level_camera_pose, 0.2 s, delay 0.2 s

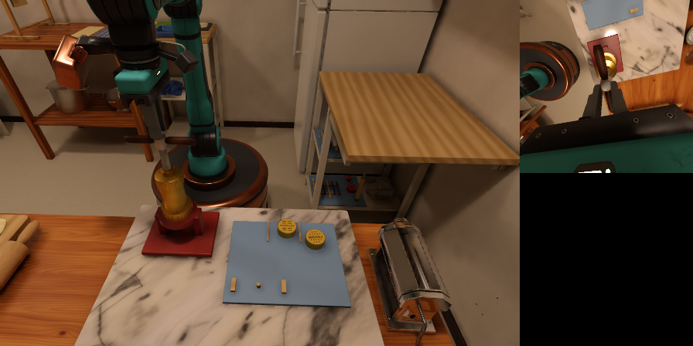R -192 286 478, 0 100 0, -4 0 -100, 17. Camera 628, 0 64 77, 100 -1 0
R452571370500600500496500400017

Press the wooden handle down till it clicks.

R452574370500600500496500400000
